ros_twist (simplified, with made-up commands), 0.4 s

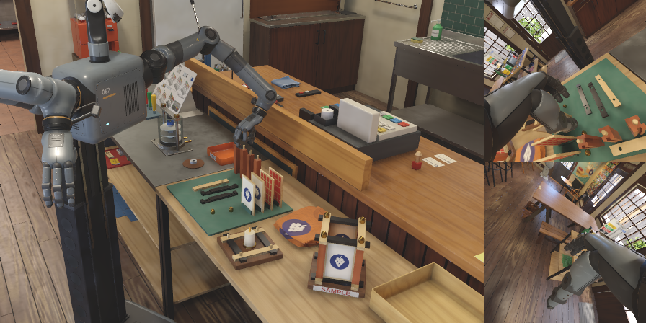R 416 -503 555, 0 0 -100, 64 -77 0, 96, tips 17 -13 122, 29 106 123, 6 107 125, -18 107 121. L 306 543 242, 1 -1 -100, 38 92 -1, 47, tips 17 -15 124, 26 -78 124, 6 -78 125, -13 -40 66. Base. Camera 1273 -1203 1149, -44 78 -45, 87 50 2

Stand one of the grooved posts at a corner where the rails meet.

right_twist: {linear: {x: 0.000, y: 0.000, z: 0.000}, angular: {x: 0.00, y: 0.00, z: 0.00}}
right_gripper: {position: 0.096}
right_thumb: {thumb_x: 0.000, thumb_y: 0.000, thumb_z: 0.000}
right_index: {index_x: 0.000, index_y: 0.000, index_z: 0.000}
right_middle: {middle_x: 0.000, middle_y: 0.000, middle_z: 0.000}
right_ring: {ring_x: 0.000, ring_y: 0.000, ring_z: 0.000}
left_twist: {linear: {x: -0.019, y: 0.146, z: -0.084}, angular: {x: -0.01, y: 0.01, z: -0.36}}
left_gripper: {position: 0.047}
left_thumb: {thumb_x: 0.000, thumb_y: 0.000, thumb_z: 0.000}
left_index: {index_x: 0.000, index_y: 0.000, index_z: 0.000}
left_middle: {middle_x: 0.000, middle_y: 0.000, middle_z: 0.000}
left_ring: {ring_x: 0.000, ring_y: 0.000, ring_z: 0.000}
cmd_vel: {linear: {x: 0.000, y: 0.000}, angular: {z: 0.000}}
